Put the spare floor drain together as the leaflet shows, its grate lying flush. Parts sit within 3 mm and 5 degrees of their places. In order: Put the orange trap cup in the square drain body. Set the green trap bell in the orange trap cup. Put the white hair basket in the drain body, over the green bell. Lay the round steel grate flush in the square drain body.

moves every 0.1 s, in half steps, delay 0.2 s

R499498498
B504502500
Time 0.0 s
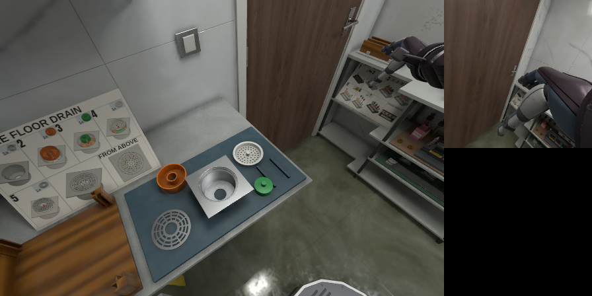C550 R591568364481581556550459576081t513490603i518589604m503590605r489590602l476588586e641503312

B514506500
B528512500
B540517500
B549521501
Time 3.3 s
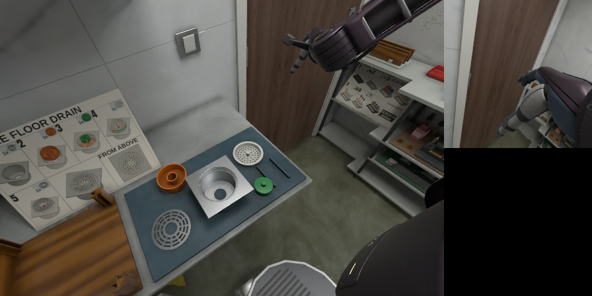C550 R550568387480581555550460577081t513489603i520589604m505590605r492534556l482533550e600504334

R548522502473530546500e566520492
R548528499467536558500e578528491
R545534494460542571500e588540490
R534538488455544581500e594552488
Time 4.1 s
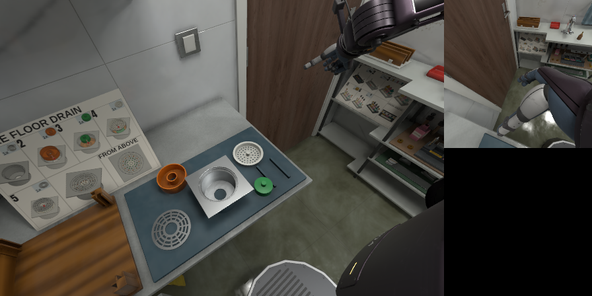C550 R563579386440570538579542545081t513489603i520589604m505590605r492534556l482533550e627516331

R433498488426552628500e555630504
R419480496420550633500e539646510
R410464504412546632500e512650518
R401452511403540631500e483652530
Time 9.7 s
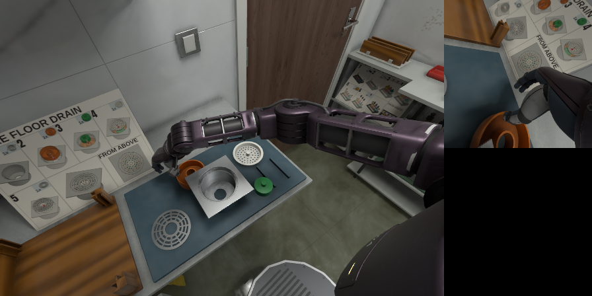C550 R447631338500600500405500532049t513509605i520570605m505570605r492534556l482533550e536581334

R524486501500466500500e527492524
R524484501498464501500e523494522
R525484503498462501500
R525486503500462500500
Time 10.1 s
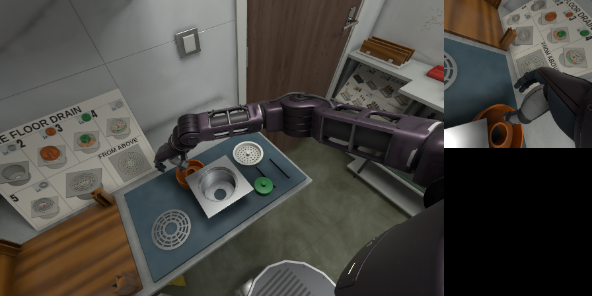C550 R451629339500600501401500514049t513509605i520570605m505570605r492534556l482533550e541579339

R525490503500462500500
R528496503500462500500
R531508503500464500500
R531516503500466500500
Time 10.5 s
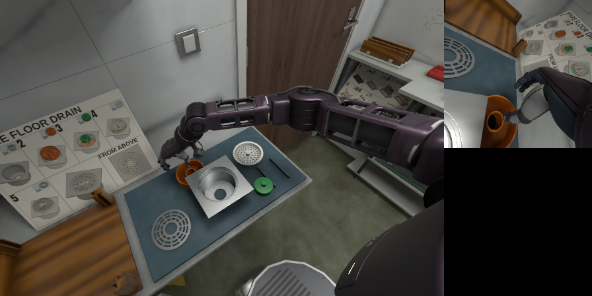C550 R456626340500600500401500488049t513509605i520570605m505570605r492534556l482533550e545579342

R525522503500472500500
R521520501500478500500
R513514500
hold
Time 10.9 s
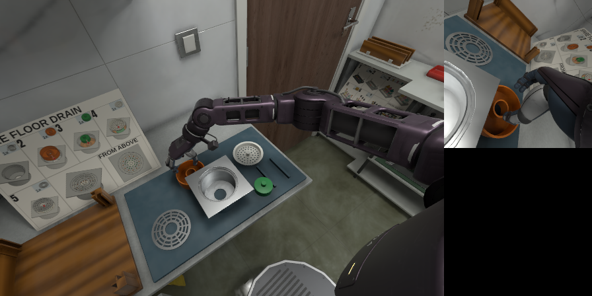C550 R462629341499600500407499464049t513509605i520570605m505570605r492534556l482533550e549582343

hold
hold
R499520498500500497500
R499540498
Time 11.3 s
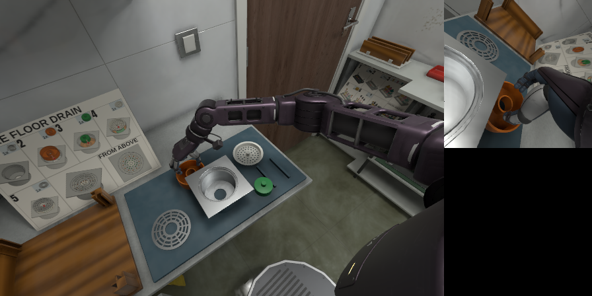C550 R463630341499600500408499461049t513509605i520570605m505570605r492534556l482533550e549582343

R499550496
R499544496
R500526497
hold
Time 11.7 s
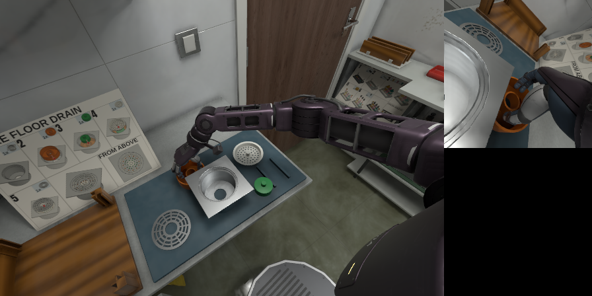C550 R463638341500600500408500461049t513509605i520570605m505570605r492534556l482533550e548586341

hold
R500500497t500505500i500495500m500495500
hold
Rt500505500i500495500m500495500
Rt500504500i500495500m500495500
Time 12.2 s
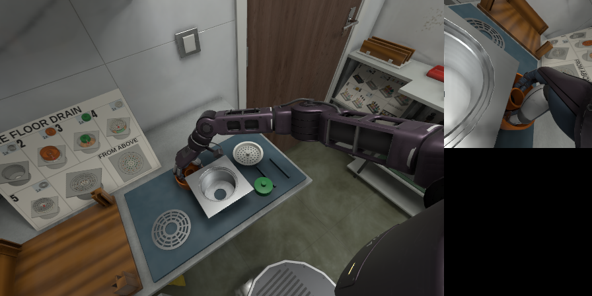C550 R463640341500600500408500461048t513509605i520569605m505569605r492534556l482533550e547587340

Rt500504500i500495500m500495500
Rt500504500i500495500m500495500
Rt500504500i500495500m500495500
Rt499500500i500497500m500495500
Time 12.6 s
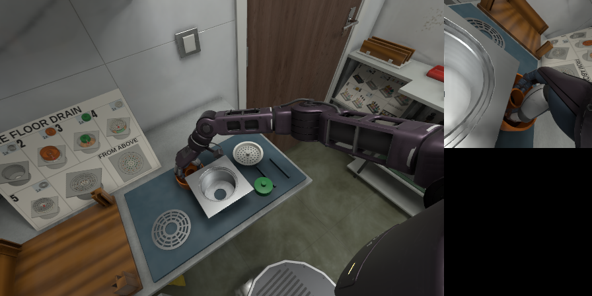C550 R463640341500600500408500461035t513515605i520563605m505563605r492534556l482533550e548587340

Rt500505499i500497499m500498499r500500499l500500499
Rt501515496i499494498m500494497r500500498l500500498
Rt502525493i499490497m500491496r500500497l501500498
Rt502525493i499489497m500490496l501500498
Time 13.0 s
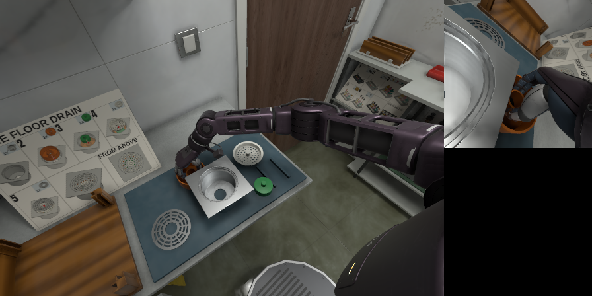C550 R463640341500600500408500461031t513517604i520560605m505560605r492534555l482533550e548587340

Ri499487497m500488496r500500498l501501498
Rr500500498
Rr500500498l500500498
Ri498488497r500500498l500500498
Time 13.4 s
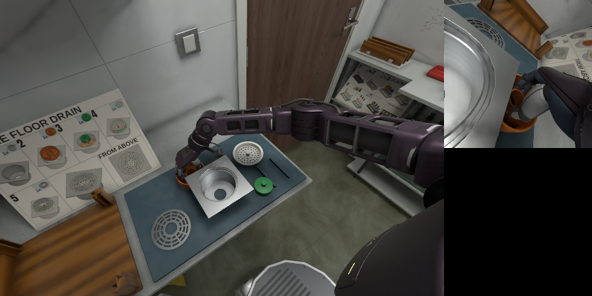C550 R463640341500600500408500461029t512518604i521559605m505559605r492534553l483533547e548587340

hold
Rt503524493r500500498l500500498
R495492504
R486480514
R479462522r500501498l500501499
R480442519
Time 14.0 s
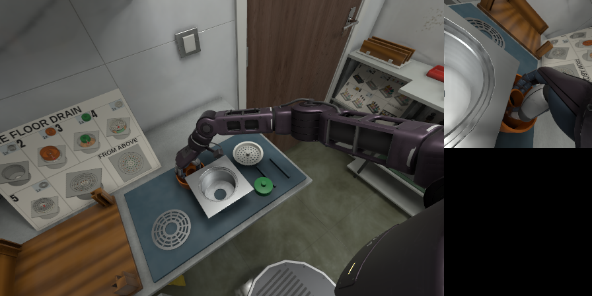C550 R463640341500600500408500461029t513518604i521559605m506559605r492533550l482533545e547587340

R489420512e490452513
R500402500e507446525
R520406484503502500500
R550430459506504501500
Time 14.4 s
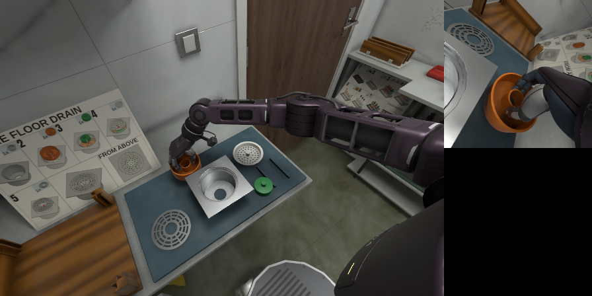C550 R459630345500600500408500461029t513518604i521559605m506559605r492534548l482534544e543581340

R571460439507506502500
R585488428508508504500
R588506425508510504500
R583514427507508502500
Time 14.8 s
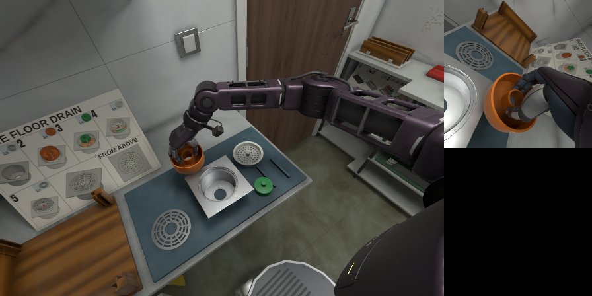C550 R467616339500600503407501464029t513518604i521559605m506559605r492534548l482534544e554574348

R570516437504506502500t504524493m499489497r500501499l500501499
R553514451504506502500e540508508
R536510468
hold
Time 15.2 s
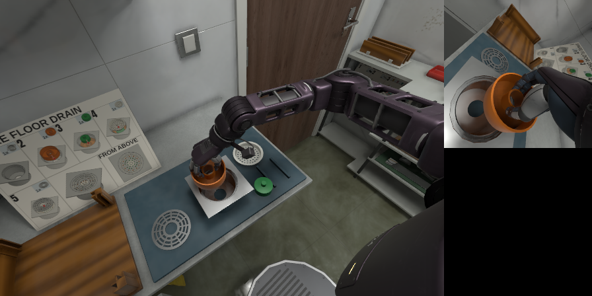C550 R483617326497600508405500469029t513518604i521559605m505559605r492535548l482535543e568577353

hold
hold
hold
hold
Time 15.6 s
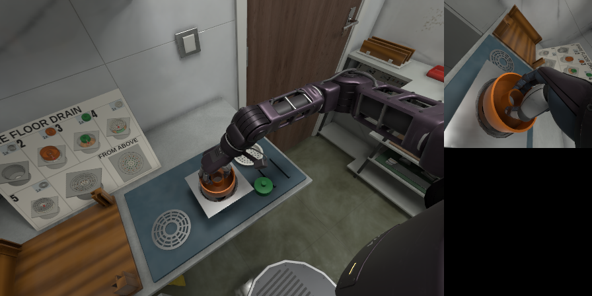C550 R487619323497599510404500471028t514518605i521559605m505558605r492535547l482535543e571577353

R500506497
R499516498
R497522500t501524493i498488497m500490496r499501500
R497520500
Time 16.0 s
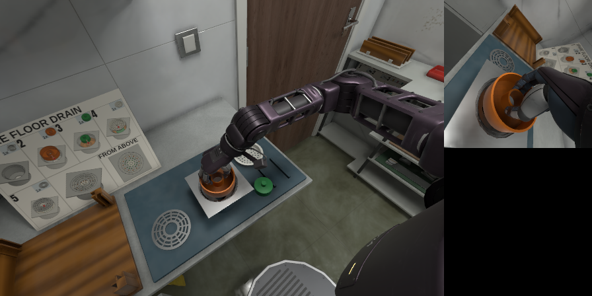C550 R487619323497600509404500471028t514518605i521559605m505558605r492535547l482535543e571577353

R497516500
R499514498
R501510494
R501506489
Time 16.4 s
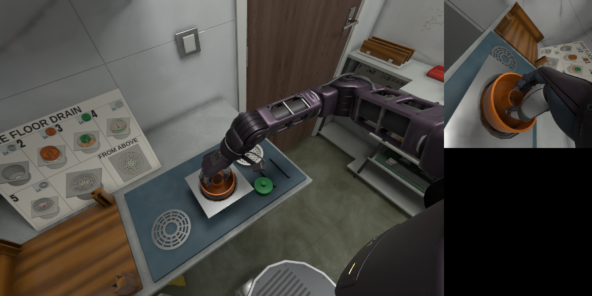C550 R487623323497600509404500471029t514518604i520559605m505559605r491536547l481535543e571579353

R501504492497500500500
R499506496493500498500
R498512501489500496500
R498514504486500496500
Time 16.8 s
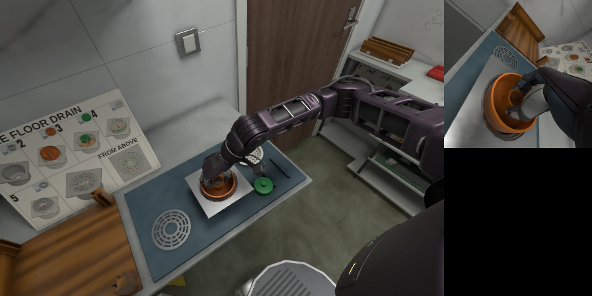C550 R487625323497600508404500471029t514518604i520559605m505559605r491536547l481535543e572581352

R498510501
R500504500496500498500
R499500498t501524493
hold
